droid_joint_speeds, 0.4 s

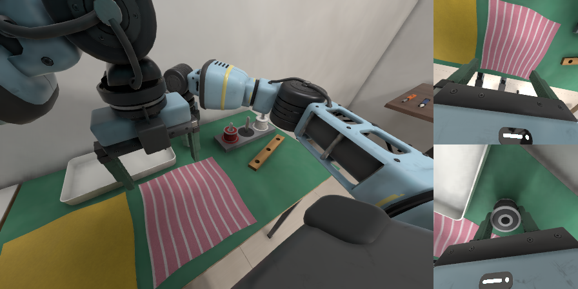R joints 128 25 -86 68 90 -95 0, 650 -174 802, 0 0 -100, 69 -72 -1, 53. L joints 149 6 -84 93 -68 96 -90, 430 -50 938, 0 0 -100, 0 -100 0, 110. Torso joints 239. Base. Camera 236 -43 1145, 63 -39 -67, -52 -85 0

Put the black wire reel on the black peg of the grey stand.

[0.19, 0.27, 0.13, 0.17, 0.10, -0.25, -0.46, 0.62, -0.01, 0.00, 0.00, 0.00, 0.00, 0.00, 0.00, 0.00, 0.002, 0.000, 0.000, 0.000]
